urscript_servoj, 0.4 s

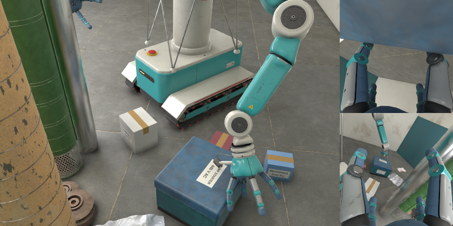R joints 24 26 -4 107 108 -76 26, 422 -121 460, -3 100 -7, 97 1 -24, 126, tips 0 -73 123, 72 0 123, 0 72 123, -72 0 123. L joints 16 58 -30 67 12 -43 100, 350 683 152, 18 56 -81, -44 -69 -57, 126, tips 0 68 125, 62 0 127, 0 -73 123, -73 0 123. Torso joints 26. Camera 824 950 840, -47 -63 -61, -80 60 0
servoj([0.4215, 0.4578, -0.0625, 1.8597, 1.8782, -1.3188, 0.4571]) # right
rq_move(0) # right
set_thumb([0.000, -0.073, 0.123]) # right
set_index([0.072, 0.000, 0.123]) # right
set_middle([0.000, 0.072, 0.123]) # right
set_ring([-0.072, 0.000, 0.123]) # right
servoj([0.2843, 1.0054, -0.5317, 1.1623, 0.2030, -0.7584, 1.7470]) # left
rq_move(0) # left
set_thumb([0.000, 0.068, 0.125]) # left
set_index([0.062, 0.000, 0.127]) # left
set_middle([0.000, -0.073, 0.123]) # left
set_ring([-0.073, 0.000, 0.123]) # left
set_torso([0.026])

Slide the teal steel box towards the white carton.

servoj([0.4225, 0.4585, -0.0622, 1.8621, 1.8777, -1.3181, 0.4598]) # right
servoj([0.3305, 0.9703, -0.5831, 1.2797, 0.1387, -0.8489, 1.7636]) # left
set_thumb([0.000, 0.077, 0.121]) # left
set_index([0.086, 0.000, 0.116]) # left
